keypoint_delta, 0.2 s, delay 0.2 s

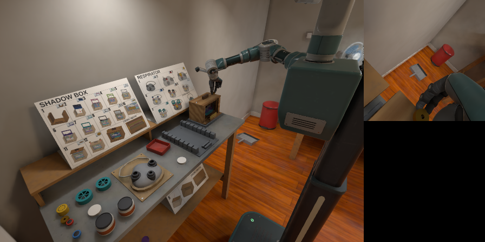R 202 441 1172, -2 100 0, 48 1 88, 18, tips 14 29 124, 23 62 125, 6 63 125, -10 41 57, -22 41 51. Base. Camera 1447, -2 50 87, 100 4 0

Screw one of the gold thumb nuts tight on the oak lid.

R499500502489501501514501494t500498500i500503499m500503500r500500500l500499501 B500500500
